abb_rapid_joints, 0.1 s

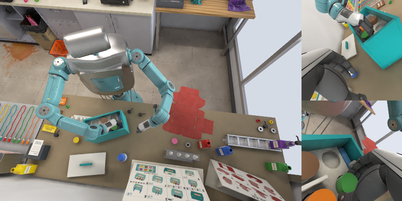R joints 92 20 -97 83 121 -63 -71, 439 -1 194, 4 1 -100, -53 84 -1, 40, tips 15 18 124, 21 73 125, 4 74 125. L joints 55 38 -25 94 82 -95 -39, 500 220 262, 0 0 -100, -25 97 0, 50, tips 15 -14 124, 21 -79 125, 4 -79 125. Torso joints 325. Base. Camera 690 238 1205, -38 5 -93, 16 99 -1
T_ROB_R: MoveAbsJ [92.0,19.9,-97.4,82.8,120.6,-62.8,-70.6], vmax, fine, tool0;
T_ROB_R: g_MoveTo 39.9;
T_ROB_R: Set_thumb [14.8,18.4,124.5];
T_ROB_R: Set_index [21.4,72.9,125.0];
T_ROB_R: Set_middle [4.4,73.6,124.9];
T_ROB_L: MoveAbsJ [54.9,37.8,-25.4,94.2,82.0,-95.4,-39.2], vmax, fine, tool0;
T_ROB_L: g_MoveTo 49.9;
T_ROB_L: Set_thumb [15.2,-14.1,124.5];
T_ROB_L: Set_index [21.3,-79.0,125.3];
T_ROB_L: Set_middle [4.0,-79.0,125.4];
Set_torso [324.9];
Set_base [0.0,0.0,0.0];

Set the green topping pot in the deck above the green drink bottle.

T_ROB_R: MoveAbsJ [92.0,20.0,-97.4,82.9,120.6,-62.8,-70.5], vmax, fine, tool0;
T_ROB_R: g_MoveTo 45.1;
T_ROB_R: Set_thumb [14.7,15.3,124.6];
T_ROB_R: Set_index [21.4,76.0,125.5];
T_ROB_R: Set_middle [4.3,76.6,125.4];
T_ROB_L: g_MoveTo 50.2;
T_ROB_L: Set_thumb [15.3,-14.2,124.5];
T_ROB_L: Set_index [21.3,-79.2,125.3];
T_ROB_L: Set_middle [4.1,-79.1,125.4];
Set_base [-0.2,-0.2,0.0];
